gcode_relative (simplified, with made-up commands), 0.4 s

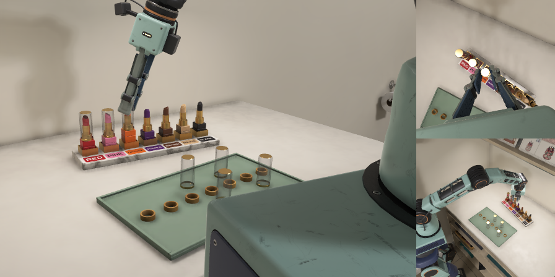R 703 42 113, 20 28 -94, 83 -56 0, 24. Camera -92 263 328, 84 -43 -34, -44 -90 4

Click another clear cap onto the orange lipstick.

G91 G1 X0.0 Y-0.8 Z-5.9 A0.0 B0.0 C0.0 S14.4
